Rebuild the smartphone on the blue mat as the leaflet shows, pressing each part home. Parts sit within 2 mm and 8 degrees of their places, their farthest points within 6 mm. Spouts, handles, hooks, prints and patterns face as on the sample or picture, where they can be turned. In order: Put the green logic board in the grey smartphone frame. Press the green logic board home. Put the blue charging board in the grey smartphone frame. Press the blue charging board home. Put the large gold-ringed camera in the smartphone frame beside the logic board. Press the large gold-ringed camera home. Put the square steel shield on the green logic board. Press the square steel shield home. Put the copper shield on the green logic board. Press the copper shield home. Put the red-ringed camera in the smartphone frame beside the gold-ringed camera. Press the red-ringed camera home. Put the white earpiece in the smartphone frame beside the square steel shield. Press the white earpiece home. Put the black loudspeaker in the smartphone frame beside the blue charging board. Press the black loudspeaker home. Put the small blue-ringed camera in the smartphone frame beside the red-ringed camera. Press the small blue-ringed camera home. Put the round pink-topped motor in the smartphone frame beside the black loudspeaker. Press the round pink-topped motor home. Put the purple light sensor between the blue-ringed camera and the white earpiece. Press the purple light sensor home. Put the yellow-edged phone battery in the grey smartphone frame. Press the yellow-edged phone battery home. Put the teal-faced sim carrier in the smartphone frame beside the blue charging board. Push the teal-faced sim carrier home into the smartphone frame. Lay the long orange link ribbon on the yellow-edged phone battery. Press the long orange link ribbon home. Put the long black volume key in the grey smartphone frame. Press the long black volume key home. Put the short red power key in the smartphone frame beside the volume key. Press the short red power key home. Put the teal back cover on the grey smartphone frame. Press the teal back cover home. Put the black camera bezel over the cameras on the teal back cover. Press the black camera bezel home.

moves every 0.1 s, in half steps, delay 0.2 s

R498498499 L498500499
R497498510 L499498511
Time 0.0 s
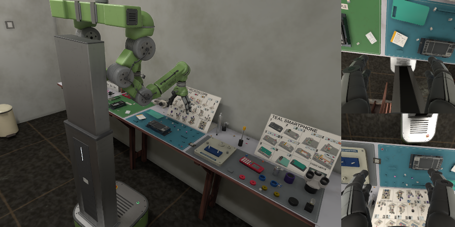C526 R522643561500600500418500557126t518426647i518574647m482574647r482426647e466607516 L446648618500600500582500443126t518574647i518426647m482426647r482574647e385601573

R494500528 L497494528
R491502559497500501500e524488524 L497492535500494500500
R489502589496498503500e536474544 L498494533500484500500
R488502612493496505500e546462563 L498496529503466499500
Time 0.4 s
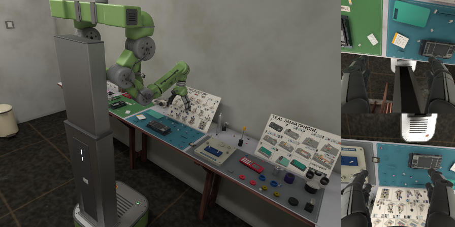C526 R521643565500600500418500557126t518426647i518574647m482574647r482426647e467607517 L446648621500600500583500444126t518574647i518426647m482426647r482574647e387601574

R486502620492494507500e550456581 L499498524503448499500
R486500612492494507500e545456583 L498496521503432499500
R486498594494496506500e535468575 L498496521503422499500
R489498571e525482556 L498496521504418500500
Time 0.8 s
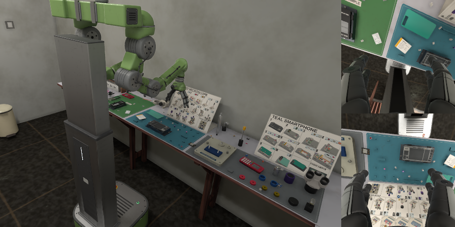C526 R519644587496600493416500554126t518426647i518574647m482574647r482426647e476600529 L446647627500600501595500468126t518574647i518426647m482426647r482574647e389601576

R493500548e514496537 L497496519504416500500e509510509
R495498527 L498494517504416500500
L499494515504416502500
L500496516504416502500
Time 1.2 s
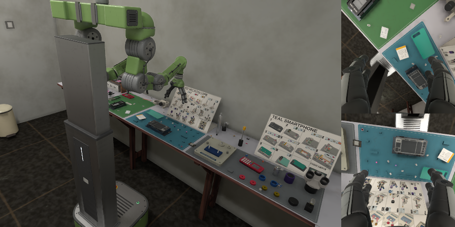C526 R517644601494599490415500553126t518426647i518574647m482574647r482426647e481595542 L445647632499600503596500527126t518574647i518426647m482426647r482574647e391604578

R499500497500500500500 L500498518502416501500
L500498518502418501500e514494516
L498496517503418504500e516484517
L498496517503416504500e514478516
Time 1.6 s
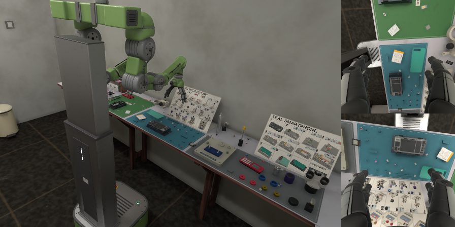C526 R517644602494599491415500553126t518426647i518574647m482574647r482426647e481596542 L445646636496600503565500576126t518574647i518426647m482426647r482574647e394606582

L498496517501416503500e515482519
L498496517501416503500e515480519
R498498499 L500494518501416503500e514480521
L499496520501416503500e515486524
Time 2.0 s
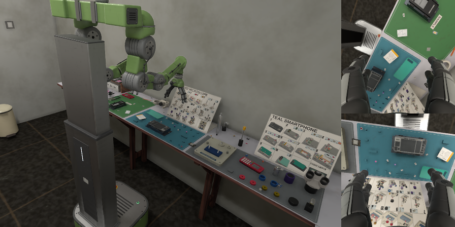C526 R517644602494599491415500553126t518426647i518574647m482574647r482426647e481595542 L445645639493600500511500599126t518574647i518426647m482426647r482574647e397602585

L498496521501416503500e514484525
L498496521499422502500e512484524
L498496521499428502500e510482524
L499496520499440502500e509490521
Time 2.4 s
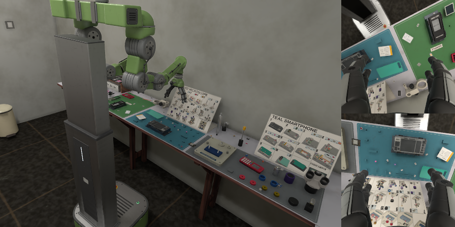C526 R517644602494599491415500553126t518426647i518574647m482574647r482426647e481595543 L445645644491600495453500588126t518574647i518426647m482426647r482574647e400599589

L498496517499450502500e508496520
L497496519500468500500e508498520
L497494523500484500500
L497494519
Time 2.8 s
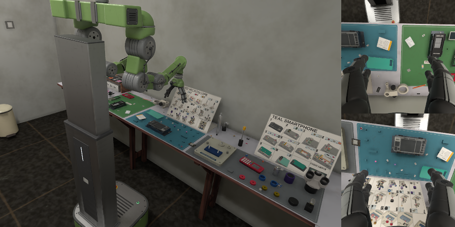C526 R517644602494599491415500553126t518426647i518574647m482574647r482426647e481595543 L445644648493599491422500563126t518574647i518426647m482426647r482574647e402596594

L500496509
hold
hold
hold
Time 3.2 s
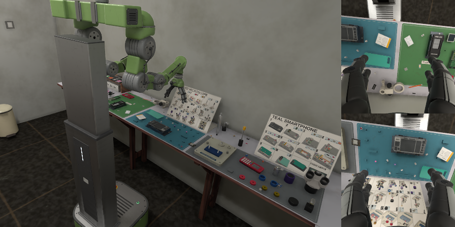C526 R517644602494599491415500553126t518426647i518574647m482574647r482426647e481595543 L445644651493599491420500559126t518574647i518426647m482426647r482574647e403595597

hold
hold
R497498496 L497498496
hold
hold
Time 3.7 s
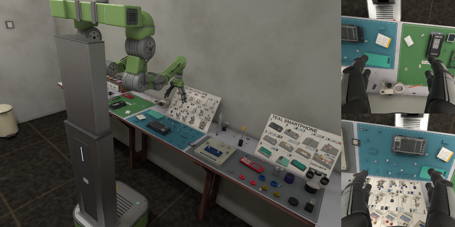C526 R517644602494599491415500553126t518426647i518574647m482574647r482426647e481595543 L445644651493599491420500560126t518574647i518426647m482426647r482574647e403595596

hold
B499499499
B495491494
B487477486
B480464479
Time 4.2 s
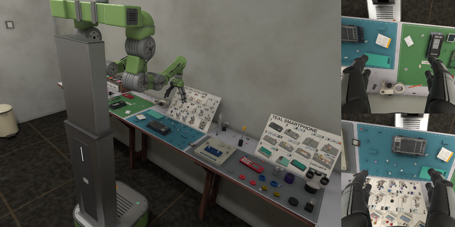C526 R517644601494599491415500553126t518426647i518574647m482574647r482426647e481595542 L445644651493599491420500560126t518574647i518426647m482426647r482574647e403595596

B476457475
B476458475
B481466480
B489481489
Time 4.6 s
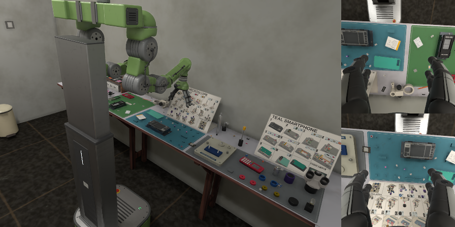C526 R526644584494599491418500558126t518426647i518574647m482574647r482426647e488595525 L457644637493599491423500564126t518574647i518426647m482426647r482574647e412595583

hold
hold
hold
hold
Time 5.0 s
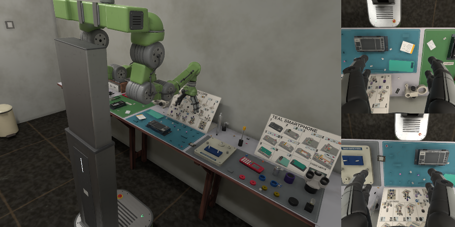C526 R535643566493599492421499561126t518426647i518574647m482574647r482426647e493595513 L468643622492599493426499567126t518574647i518426647m482426647r482574647e420595574

hold
hold
hold
hold
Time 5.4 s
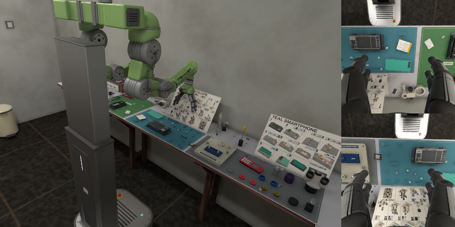C526 R532644571494599491420501561126t518426647i518574647m482574647r482426647e492595514 L465644627493599491425501566126t518574647i518426647m482426647r482574647e419595575

hold
hold
R511494492 L483496516
R530492473 L470490527
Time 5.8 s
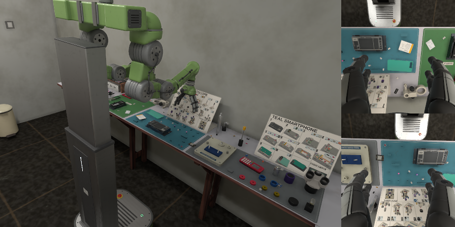C526 R534644569493599492420500561126t518426647i518574647m482574647r482426647e493595513 L466643624492599492425500567126t518574647i518426647m482426647r482574647e419595574

R554488454503504499500 L450486544503496499500
R574486442503508499500 L435486563504492497500
R592484433505514496500 L418484581504488497500
R601482429504518493500 L409484594506484497500
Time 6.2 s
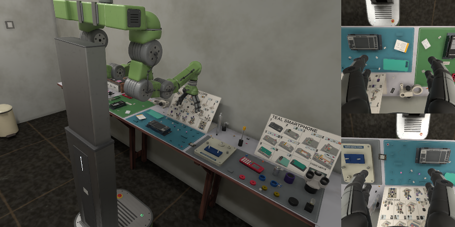C526 R539642565493599492421500561126t518426647i518574647m482574647r482426647e494594512 L460642631493599492425500566126t518574647i518426647m482426647r482574647e418594576

R605482427504522493500 L405482599507480495500
R606480425505524491500 L403482598509476496500
R605480422506526492500 L402482595509476496500
R606482420506526492500 L403482593511476497500
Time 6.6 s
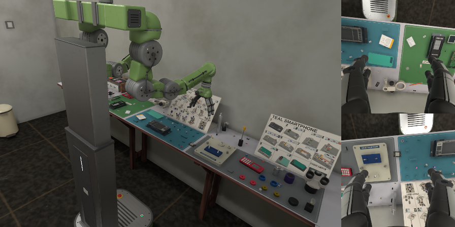C526 R560639551495600496429500570126t518426647i518574647m482574647r482426647e502593509 L443639649497600494418501557126t518574647i518426647m482426647r482574647e413593584

R606482420505526491500 L405480594511476497500
R605482422504524488500e559482482 L406480595511476497500e469482563
R599482428503520490500 L411482591511480497500e470474561
R591482435502518492500 L417484585508482498500
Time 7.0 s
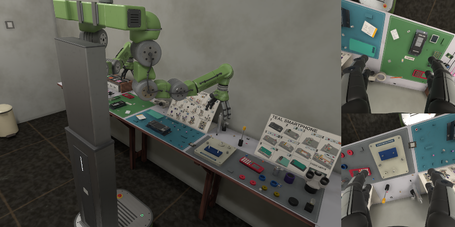C526 R582636536500600501443499582126t518426647i518574647m482574647r482426647e513592505 L423636669501600500409501542126t518574647i518426647m482426647r482574647e407591595

R575484445501514494500 L428486571507486499500
R560486455501508494500 L442486558507490499500
R545492467502504496500 L458492541504496500500
R531494476 L472492528
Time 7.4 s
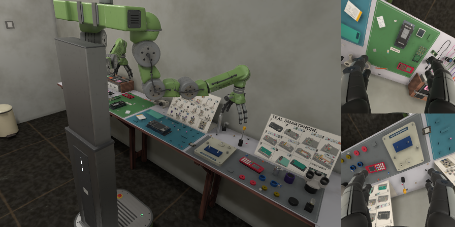C526 R601632523504600502454500589126t518426647i518574647m482574647r482426647e526587502 L406633686502600505405501530126t518574647i518426647m482426647r482574647e400586608

R514496487 L486496513
hold
R498498499
hold
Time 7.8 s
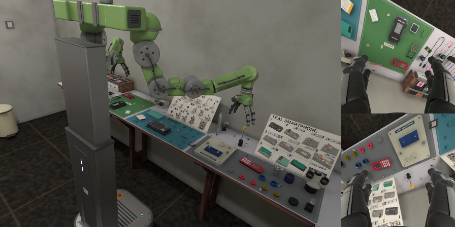C526 R608631518506600503455500590126t518426647i518574647m482574647r482426647e531585500 L400631693502600506404501529126t518574647i518426647m482426647r482574647e398583613

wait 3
R499500497
L499500497
R499500497
hold
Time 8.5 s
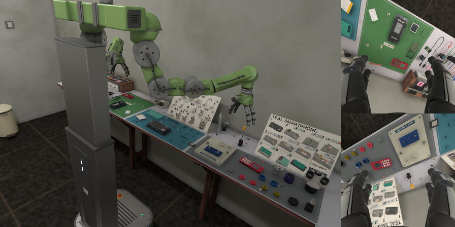C526 R608631518506600503455500589126t518426647i518574647m482574647r482426647e531585500 L400632693502600506404500529126t518574647i518426647m482426647r482574647e398583613

L499498497
hold
R496502495 L500498496
R485512490 L502494488
R472526481 L507492479500498500500
R454546467 L515506458500492500500
R438562456499500502500 L523530440500482500500
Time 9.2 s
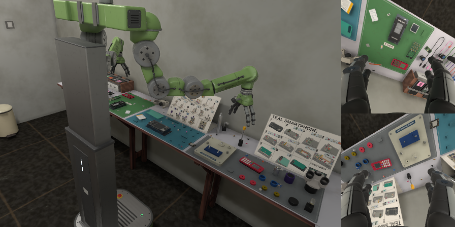C526 R608632517506600503455500589126t518426647i518574647m482574647r482426647e530586499 L400631692502600506404500529126t518574647i518426647m482426647r482574647e398583612

R426576447497500505500 L532554422500462500500
R421580444496500507500 L537570413500444500500
R421582444496500507500 L538580411498432499500
R425578449497500505500 L536582415498430499500
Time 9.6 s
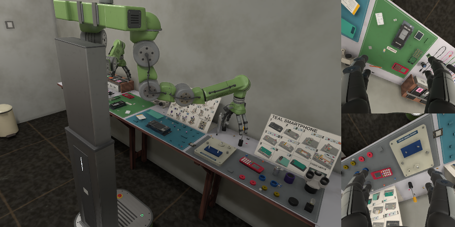C526 R596644509505600502455500589126t518426647i518574647m482574647r482426647e518596495 L405637682501600507401500515126t518574647i518426647m482426647r482574647e400592602

R435568456498500504500 L533576425498440499500
R446556465498500504500 L528566435498454499500
R459540474 L520550449500472500500
R473526483e478504495 L513538462500488500500
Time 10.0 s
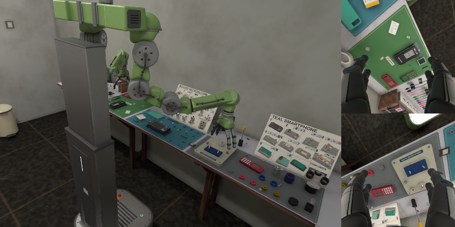C526 R581660499502600500455500590126t518426647i518574647m482574647r482426647e504606491 L413653665498600507405500469126t518574647i518426647m482426647r482574647e403606586

R485512490 L507520479
L502506492
hold
hold
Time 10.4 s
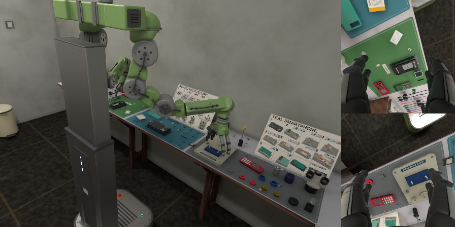C526 R575666495501600500455500589126t518426647i518574647m482574647r482426647e498608489 L416661657497600507410500457126t518574647i518426647m482426647r482574647e403611578

hold
hold
hold
L497500501
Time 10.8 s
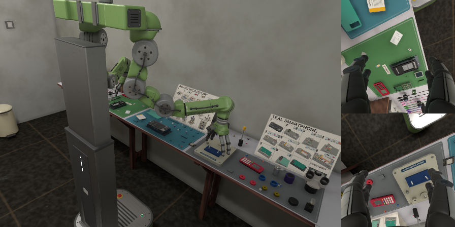C526 R575666495500600500455500590126t518426647i518574647m482574647r482426647e498608489 L416661657497600506409500458126t518574647i518426647m482426647r482574647e403611578

L497500501
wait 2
B502501500
B508506500
B516515499
